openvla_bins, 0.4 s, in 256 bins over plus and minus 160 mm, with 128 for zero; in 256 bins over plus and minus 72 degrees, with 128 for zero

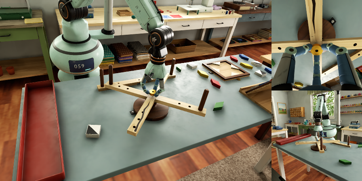R 78 4 845, -6 81 58, -57 -51 65, 28, tips 0 -22 146, 19 11 146, -18 10 146. Base. Camera 1371, 6 -81 -58

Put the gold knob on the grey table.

121 101 133 128 134 132 23 128 128 128 128 128 128 128 128 128 128 128 128
